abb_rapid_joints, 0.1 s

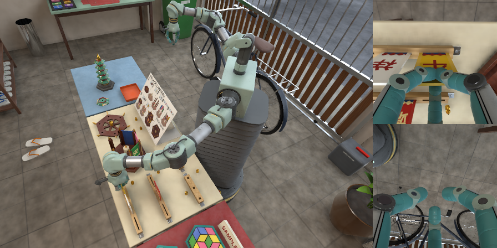R joints 119 53 -110 73 -117 122 -139, 531 -429 376, 0 0 -100, 44 -90 0, 24, tips 0 -20 147, 17 10 147, -17 10 147. L joints 81 68 -93 56 -114 93 -55, 472 625 134, 1 -1 -100, 96 -27 1, 0, tips 0 8 146, 6 -2 146, -9 -5 147. Torso joints 392. Base. Camera 77 1048 1241, 13 -64 -76, -96 -27 7
T_ROB_R: MoveAbsJ [119.2,52.7,-110.2,73.4,-116.7,122.0,-139.2], vmax, fine, tool0;
T_ROB_R: g_MoveTo 23.9;
T_ROB_R: Set_thumb [0.0,-20.3,146.8];
T_ROB_R: Set_index [17.2,9.8,146.6];
T_ROB_R: Set_middle [-17.2,9.6,146.7];
T_ROB_L: MoveAbsJ [80.6,67.5,-92.9,56.3,-113.8,93.1,-55.1], vmax, fine, tool0;
T_ROB_L: g_MoveTo 0.2;
T_ROB_L: Set_thumb [0.0,7.7,145.8];
T_ROB_L: Set_index [5.6,-2.0,145.9];
T_ROB_L: Set_middle [-9.5,-5.0,147.0];
Set_torso [391.7];
Set_base [0.0,0.0,0.0];

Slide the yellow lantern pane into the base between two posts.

T_ROB_R: g_MoveTo 24.3;
T_ROB_R: Set_thumb [0.0,-20.5,146.9];
T_ROB_R: Set_index [17.4,9.7,146.8];
T_ROB_R: Set_middle [-17.3,10.1,146.9];
T_ROB_L: g_MoveTo 30.4;
T_ROB_L: Set_thumb [0.0,-16.7,129.5];
T_ROB_L: Set_index [-23.4,13.3,118.7];
T_ROB_L: Set_middle [23.2,13.5,118.5];
